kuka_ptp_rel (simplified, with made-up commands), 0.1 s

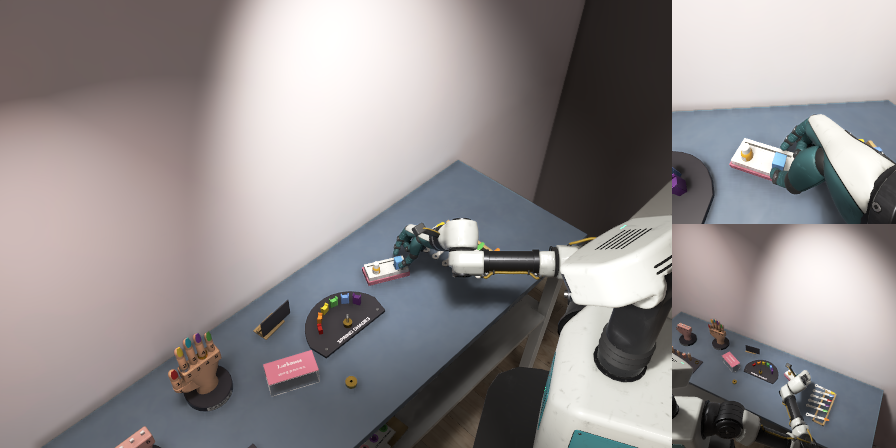R joints -14 54 108 17 -49 93, 462 -471 60, 41 29 -87, 59 -81 1, 18, tips 15 24 125, 15 70 126, 6 44 70, -10 39 64, -22 39 58. Torso joints 320. Base. Camera 175 569 1262, 29 -65 -71, -93 -38 -4

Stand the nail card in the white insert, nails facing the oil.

PTP_REL {A1 2.09, A2 -0.20, A3 0.81, A4 1.07, A5 -3.90, A6 -2.17}
GRIP(8.6)
